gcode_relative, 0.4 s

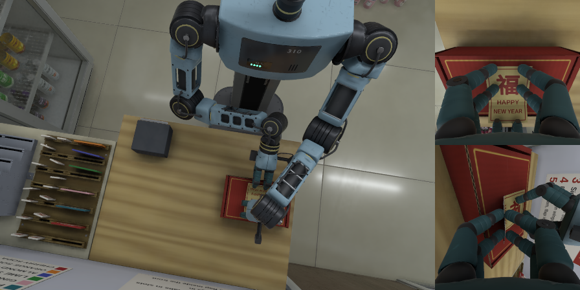R 440 22 950, 78 -4 -63, 63 -3 78, 0, tips 19 -11 130, 19 4 127, -19 4 127, -19 -11 130. L 525 19 935, 1 0 -100, -4 -100 0, 29, tips 18 22 131, 19 -23 131, -19 -22 131, -19 23 131. Base. Camera 531 -107 1919, -21 -3 -98, -12 99 0

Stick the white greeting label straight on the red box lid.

T1 G91 G1 X-4.1 Y-0.5 Z-0.1 A0.1 B0.4 C0.2 S4.0
T1 M100 (thumb) 0.0 -0.9 0.5
T1 M100 (index) 0.0 3.0 1.6
T1 M100 (middle) 0.0 3.1 1.5
T1 M100 (ring) 0.0 -2.8 1.6
T2 G91 G1 X-0.5 Y-0.1 Z0.3 A0.0 B0.0 C0.0 S33.2
T2 M100 (index) 0.0 -0.9 1.1
T2 M100 (middle) 0.0 -1.2 0.5
